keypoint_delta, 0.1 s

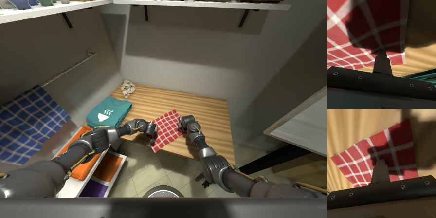R 145 790 499, -9 92 39, 30 40 -87, 0. L -112 789 468, -11 87 48, -99 -12 -1, 0. Base. Head 0 49. Camera 807, 0 75 66, 100 0 0

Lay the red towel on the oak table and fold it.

R509501510489500496493500497 L515501483487500493487500497 B500500500
